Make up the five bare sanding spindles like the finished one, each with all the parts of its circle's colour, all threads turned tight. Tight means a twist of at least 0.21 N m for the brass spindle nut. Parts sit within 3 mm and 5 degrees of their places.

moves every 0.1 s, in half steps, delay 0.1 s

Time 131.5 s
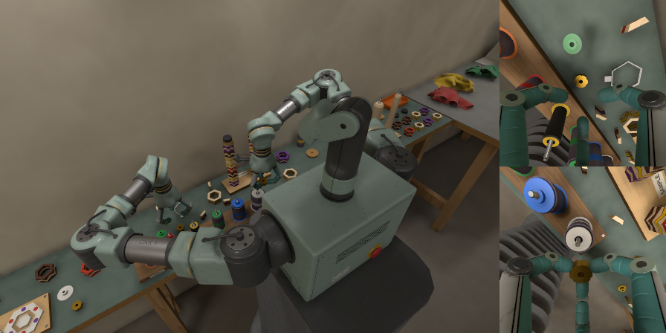C544 R494692429500600500557500582025t500477632i517509632m483509632e554619467 L413707408500600500448500586045t500531633i526485633m474485633e397642340

R444494468500428502500
R466494480500454500500
hold
hold
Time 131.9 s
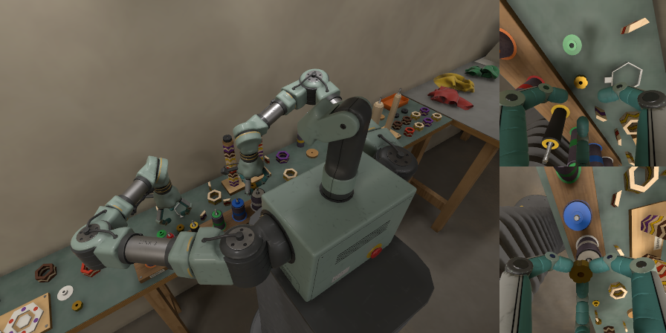C544 R485692424501600500521500598025t500477632i517509632m483509632e542616463 L412707408500600500448500586045t500531633i526485633m474485633e397643340

R504498500500498502500
hold
hold
hold
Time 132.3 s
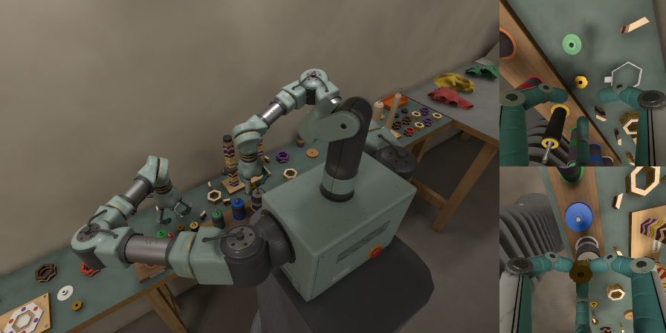C544 R485692424500600500519500598025t500477632i517509632m483509632e541616462 L413707408500600500448500586045t500531633i526485633m474485633e397643340

hold
hold
R504498500
hold
R504498500
R504498500
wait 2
L502510500
L502526500500500498500
L502550498498500498500
